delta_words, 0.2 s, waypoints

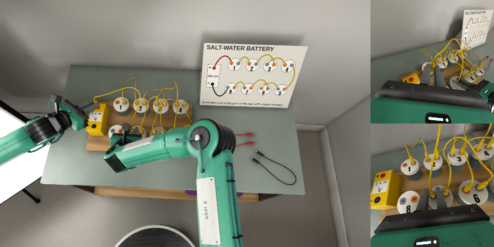R -211 952 360, 5 66 75, 100 0 -6, 19. L -333 825 413, 53 49 69, 79 0 -61, 10. Base. Camera 1062, 1 93 38, 100 -1 0

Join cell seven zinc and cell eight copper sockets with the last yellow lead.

R up 7 near 8 tipaway 0 open 3 L right 0 close 10 B500500500
